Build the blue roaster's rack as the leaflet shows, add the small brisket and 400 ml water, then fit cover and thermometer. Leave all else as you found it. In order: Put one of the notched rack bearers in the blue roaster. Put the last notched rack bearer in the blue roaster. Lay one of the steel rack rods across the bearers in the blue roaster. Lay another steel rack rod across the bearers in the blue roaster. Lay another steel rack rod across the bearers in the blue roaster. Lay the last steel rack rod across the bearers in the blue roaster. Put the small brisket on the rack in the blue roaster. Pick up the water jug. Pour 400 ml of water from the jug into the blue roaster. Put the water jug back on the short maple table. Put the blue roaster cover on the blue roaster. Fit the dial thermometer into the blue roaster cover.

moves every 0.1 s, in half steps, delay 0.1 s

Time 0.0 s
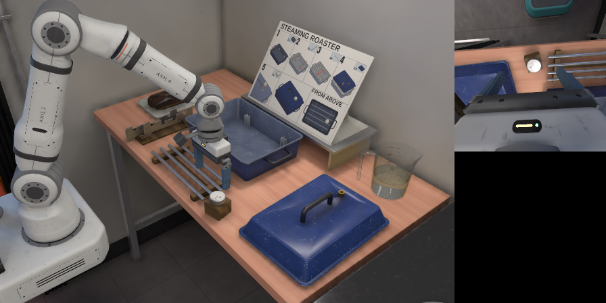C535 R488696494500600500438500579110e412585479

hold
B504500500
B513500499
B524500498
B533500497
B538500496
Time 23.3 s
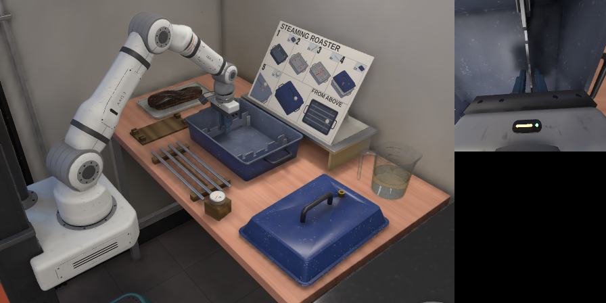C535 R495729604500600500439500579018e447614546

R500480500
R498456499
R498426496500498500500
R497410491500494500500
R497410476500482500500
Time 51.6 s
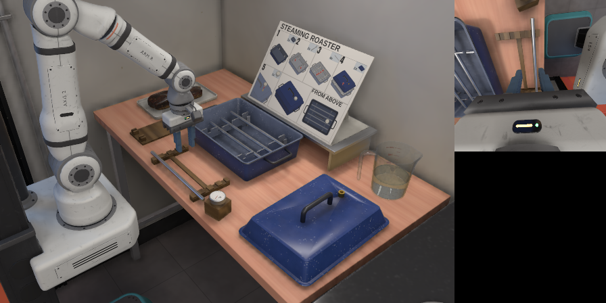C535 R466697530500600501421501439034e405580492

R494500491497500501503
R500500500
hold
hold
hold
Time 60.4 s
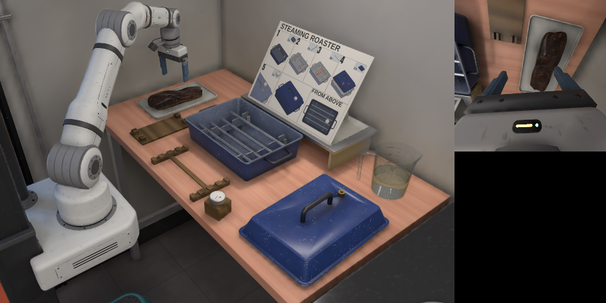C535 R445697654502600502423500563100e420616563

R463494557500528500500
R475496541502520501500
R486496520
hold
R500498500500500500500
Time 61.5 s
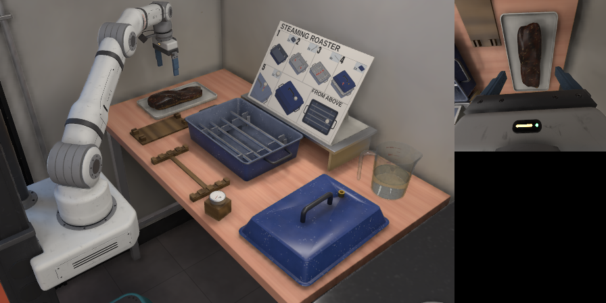C535 R438696665502600502436500577104e417628573

R509574508500504500500
R510588510501506498500
R510588510
R510580507500504500500
R507566505
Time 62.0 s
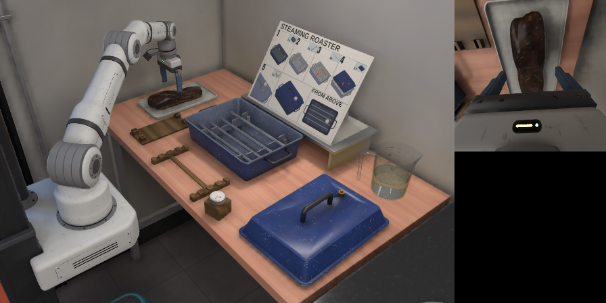C535 R441717667503600502439500579104e419636577

R503554502500502500488
R499546502
R500540500500500500476
R500526500
R500512500502500501482
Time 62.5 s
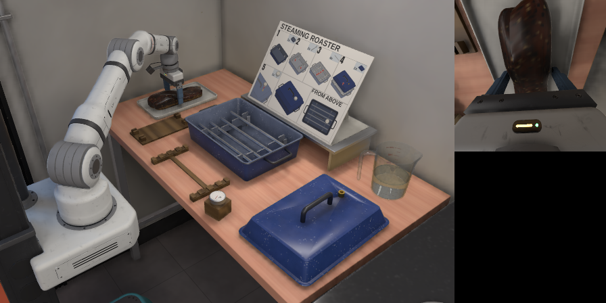C535 R441730667503600502440500580086e420643580

hold
R500502500500500500490
hold
R499500502500500500490
R500500500500500500490
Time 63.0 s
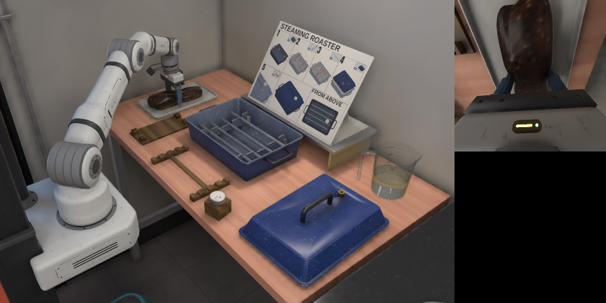C535 R441731667503600502440500580064e420644580

R500500500
hold
hold
R498500499500500500507
hold
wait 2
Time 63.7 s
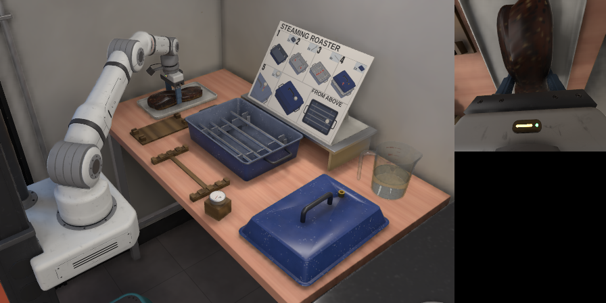C535 R441730667503600502440500580063e420644580

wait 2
R500476500
R500450500
R500418500
R501394498501498498500
R509386487500492500500
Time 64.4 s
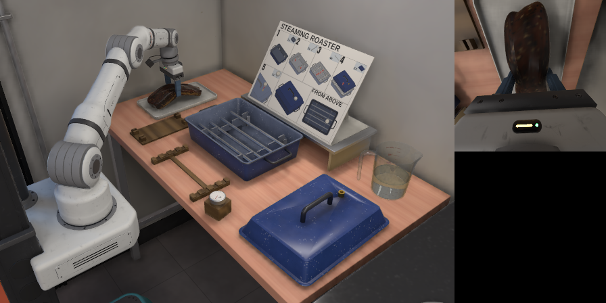C535 R441719667503600502440500580063e420640578

R521392473500484500500
R537414453500476500500
R549436439500468500500
R553456432499462502500
R555470433499462502500
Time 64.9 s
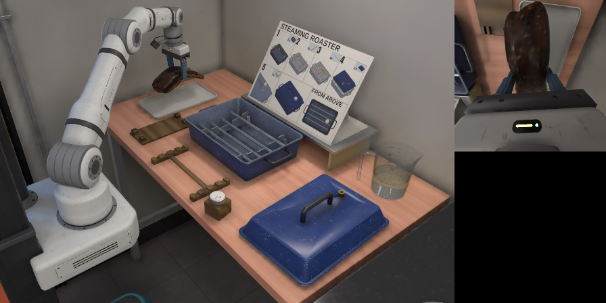C535 R450697657503600503424500565063e422624569

R553476432500462500500
R553476432500462500500
R553476430500462500500
R553478432500462500500
R553480432498462499500
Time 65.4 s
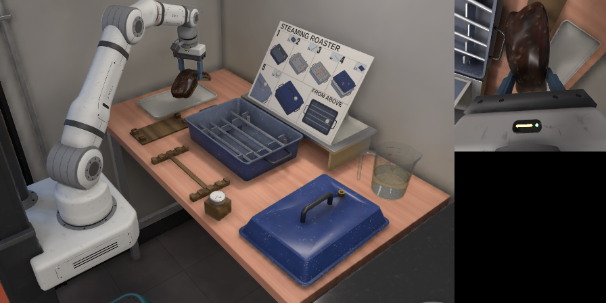C535 R465692639501600504406499535063e427611556

R553482432498464499500
R553484432500464500500
R553486432500462500500
R553488432500462500500
R553490432498462499500
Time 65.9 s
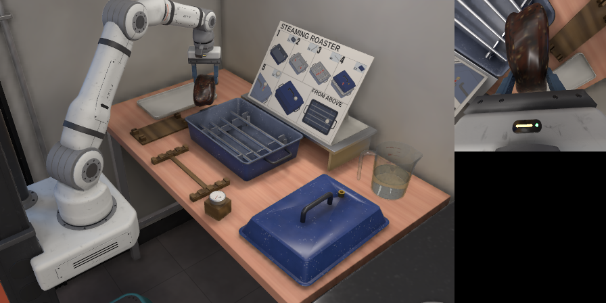C535 R479689622500600504400500501063e432603544

R555490433498462499500
R553492432500462500500
R553494432499462502500
R553494432500462500500
R553496432498462499500
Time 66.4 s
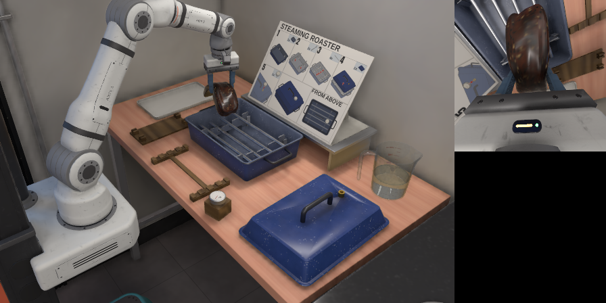C535 R494688604498600504406499467063e437600535

R552502434498462499500
R549520439500466500500
R542542449500472500500
R524550468498482499500
R509544487
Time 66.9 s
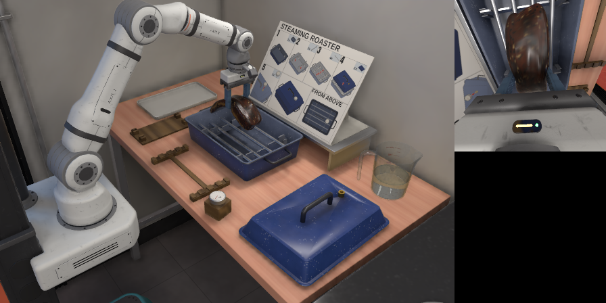C535 R506695589497600503420499440063e443600529

R499522497
hold
hold
hold
hold
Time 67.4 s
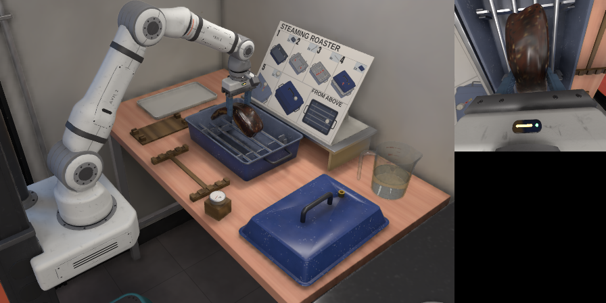C535 R507700588498600502421500439063e445601530

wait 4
R499494497
hold
hold
hold
R501514496
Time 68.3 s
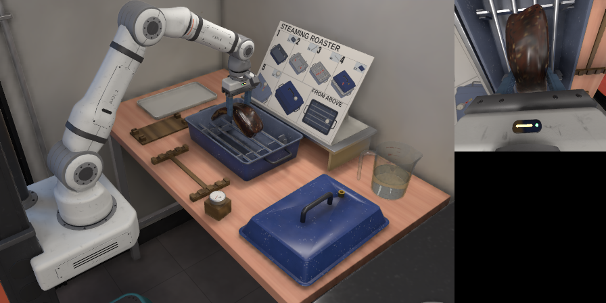C535 R507699588498600502421500439063e445601530

R506532492
R509542487
R510540485
R512538482
R514540480
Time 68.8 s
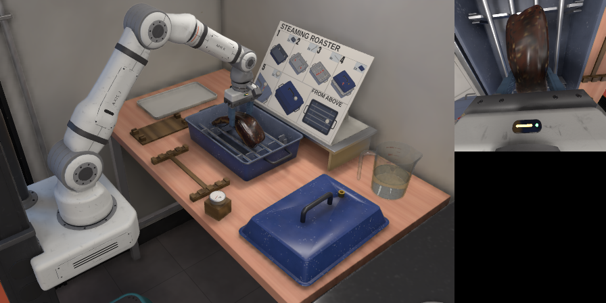C535 R509709585498600502421500439063e448603531

R515538479
R512534482
R509530487
R505526493
R501514496
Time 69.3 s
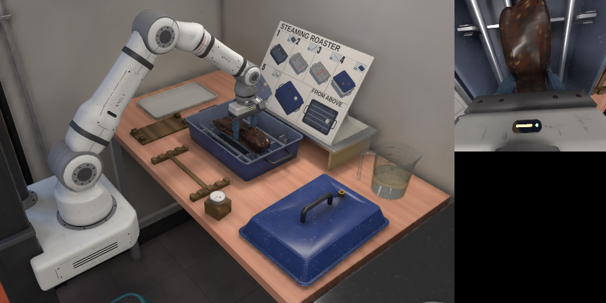C535 R512719581498600502421500439062e453607532

R499504497
hold
hold
R500496500
hold
hold
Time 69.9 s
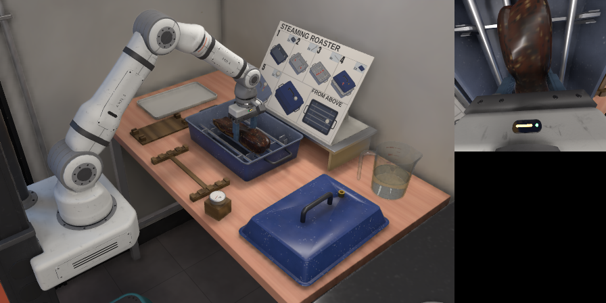C535 R512720581498600502421500439062e454608532

hold
R500496500
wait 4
R498500499500500500528
hold
hold
R501498498
hold
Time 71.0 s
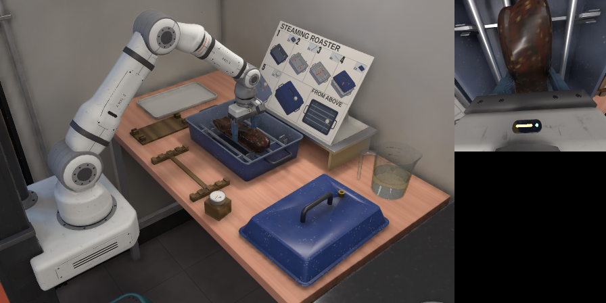C535 R512720581498600502421500439076e454608532

hold
hold
hold
R498480499
R499458497
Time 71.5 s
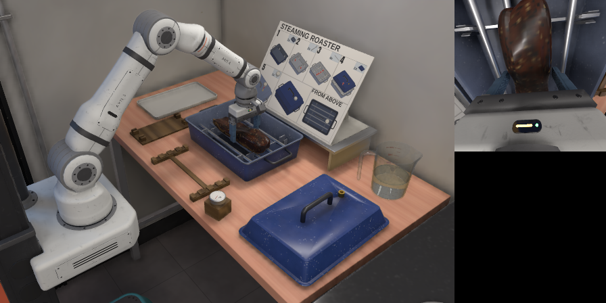C535 R512720581498600502421499439090e454608532

R507430493501498498500
R521416487499494497500
R545422470495488497500
R566442456493484495500
R582460447493482493500
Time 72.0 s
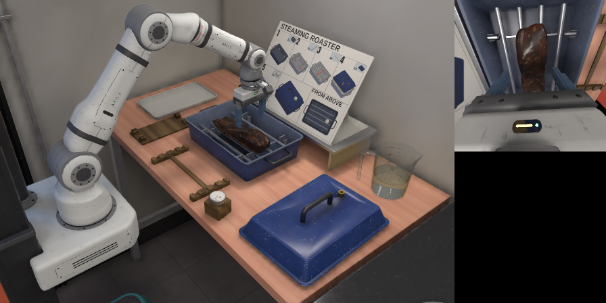C535 R518702576500600500424500434090e450603527

R587468443492480490500
R588470442492478490500
R588472442492478490500
R588476442492480490500
R590480443492480490493
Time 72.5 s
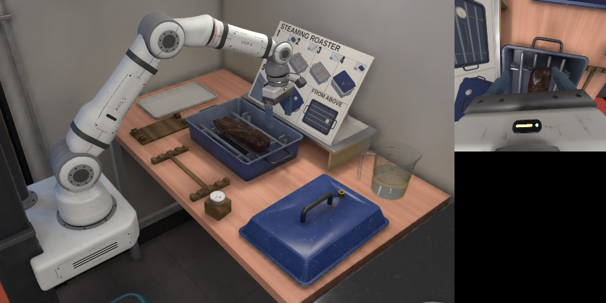C535 R542693561508599495438501421090e458606522

R591484441492478490500
R591488441493478488487
R593490442493478488500
R593490442493478488491
R593496442495480487500
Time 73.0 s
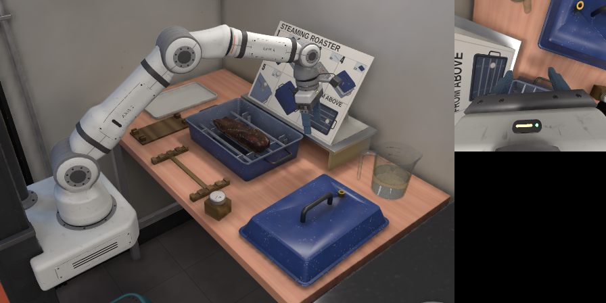C535 R566690546519598491455501411071e469614517

R590498443495480487492
R589498444495480487500
R584498448495480489496
R566500460497484491500
R545500473497488493500
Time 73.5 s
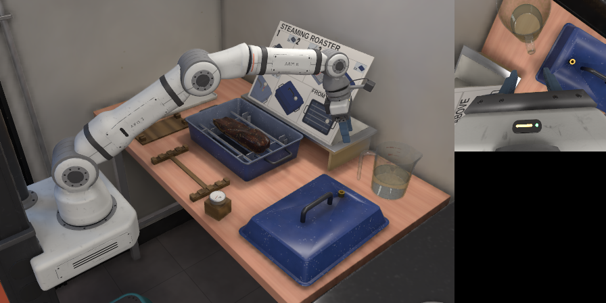C535 R589689531530595491472500404055e481627512

R522498486
hold
R501498498
hold
hold
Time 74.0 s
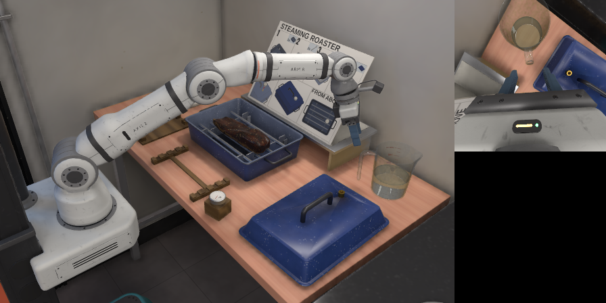C535 R593689529533594491476500403055e484632510

hold
hold
R503518499501500498497
R507540500501498498491
R511562498500496500500
R515572496500496500491
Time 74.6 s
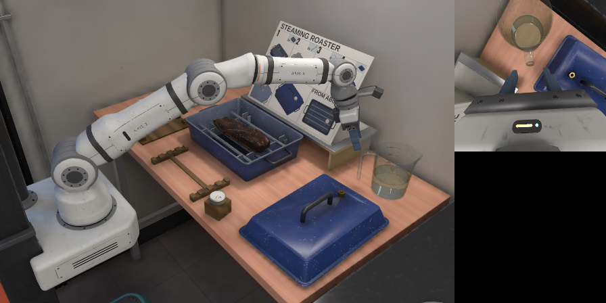C535 R594695529533594492477500403049e485633510

R515566496
R514554497500498500500
R514544497
R514542497
R514538497
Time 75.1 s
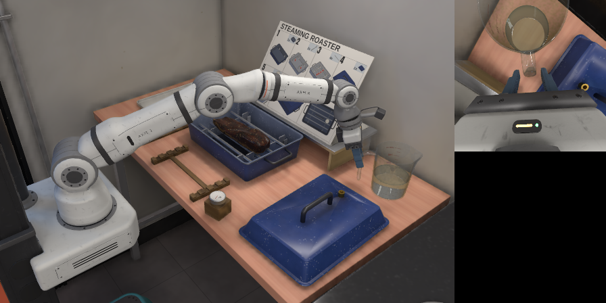C535 R598710528533594493479500402044e489641510

R511530498
R507518497
hold
R498500499
R498500499500500500460
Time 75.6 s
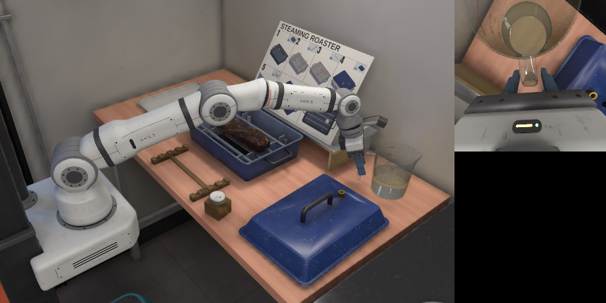C535 R600716527533594493479500402044e491648510

R500500500500500500460
R500500500500500500460
R500500500500500500467
hold
hold
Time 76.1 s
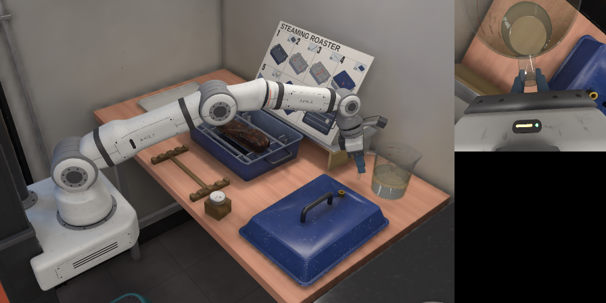C535 R600716527533594493479500402022e491647510

hold
hold
R496474502
R489450505500502500500
R469428513499506497500
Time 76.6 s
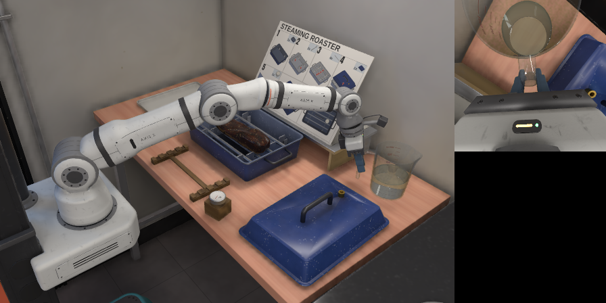C535 R600714528532595493479500402022e491647510

R449416521499512494500
R434418530499514494500
R428426531499514497500
R427434533499514497500
R427434533498516496500
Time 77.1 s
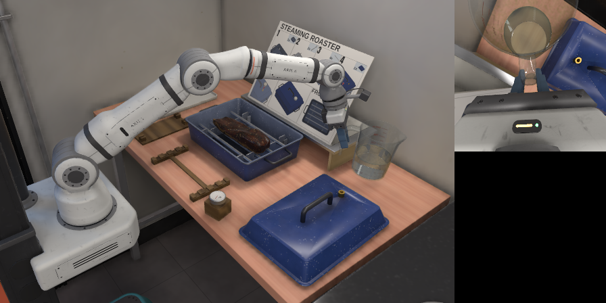C535 R585695534531595489468500405022e480626513

R420440535498518496500
R419448537499522497500
R416462542499524497500
R412476547499526497500
R412486551498522496500
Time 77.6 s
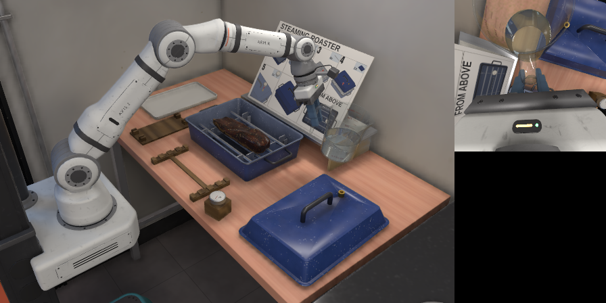C535 R563683544528594483450500414022e465610516

R413490552498516499500
R413492552498510499500
R413494552498506499500
R413494552498506496500
R413494552499506497500
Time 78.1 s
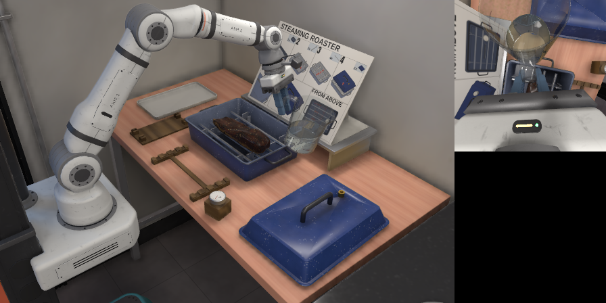C535 R540682558526594480440500420022e451601521

R415494553498506499500
R415494553498506499500
R413496552497506498500
R413494552498506499500
R413494552498506499500
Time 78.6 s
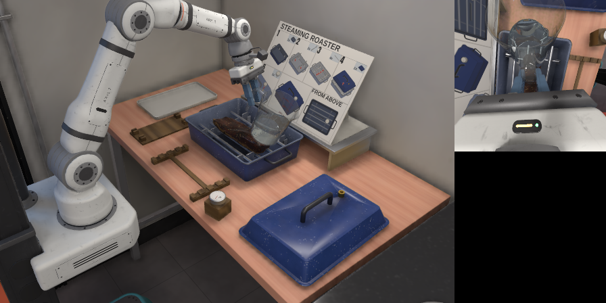C535 R518682572526594478435500424022e439595525

R415494553498506499500
R412496554500506500500
R411500556502506501500
R412502554502508501500
R415502553500508500500
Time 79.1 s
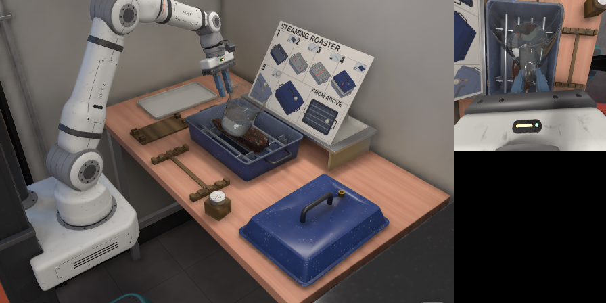C535 R495682587525594476431500428022e430593529

R415504553500508500500
R417504555500510500500
R415502553498510499500
R415502553498510499500
R421500548503512502500
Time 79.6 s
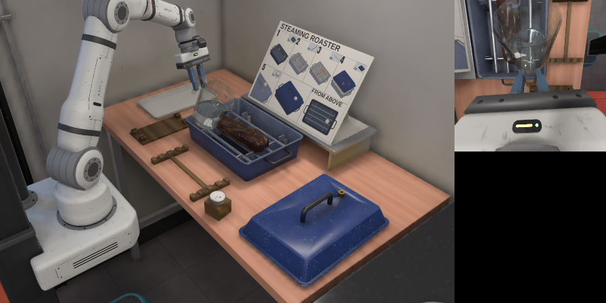C535 R472683601523594475425500434022e423595536

R430498539510512510500
R458488520519508518500
R486476503526504522500
R504470491529502525500
R507470490530500523500
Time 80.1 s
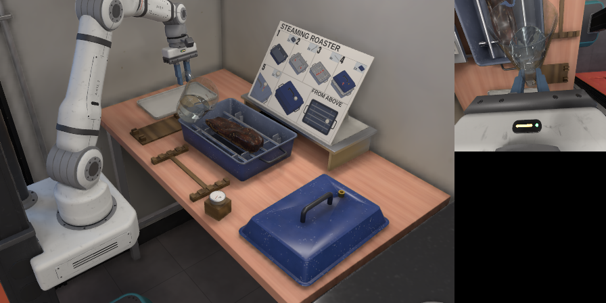C535 R461681608508599489421500439022e419593535

R506472492530500523500
R505474493530500523500
R506476495530500520500
R503478495530500520500
R502480497526500518500
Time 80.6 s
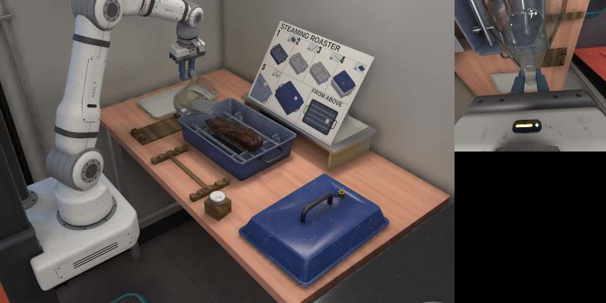C535 R462675606487598516421500439022e421588523

R502484497518500512500
hold
hold
hold
R501496498499500502500
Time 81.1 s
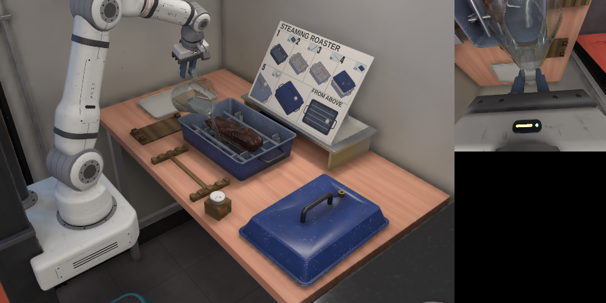C535 R463673605480594527421501439022e422587519

hold
hold
hold
hold
hold
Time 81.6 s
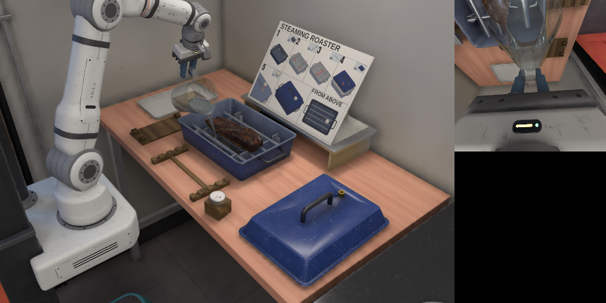C535 R463673605479594527421500439022e422587519

hold
hold
hold
hold
hold
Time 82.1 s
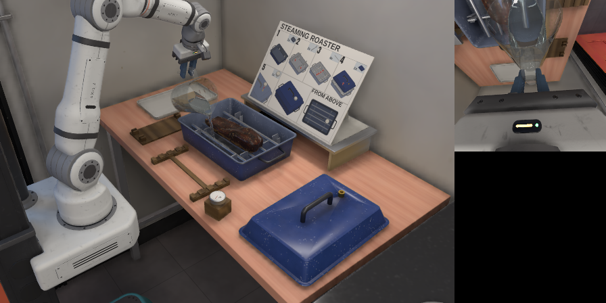C535 R463673605479594526421500439022e422587519

hold
hold
hold
hold
hold
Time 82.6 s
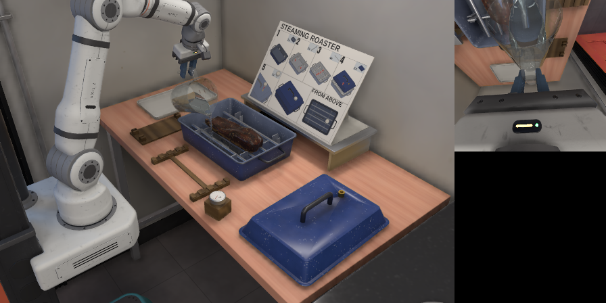C535 R463673605479594526421500439022e422587519

hold
hold
hold
hold
hold
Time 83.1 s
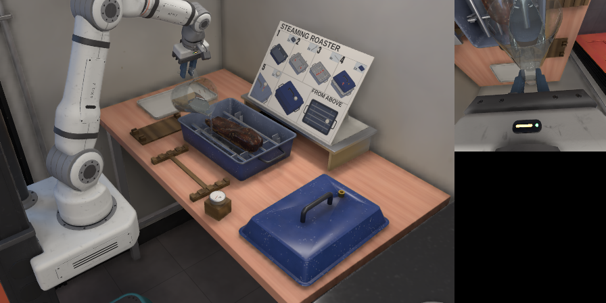C535 R463673605479594526421500439022e422587519

hold
hold
hold
hold
hold
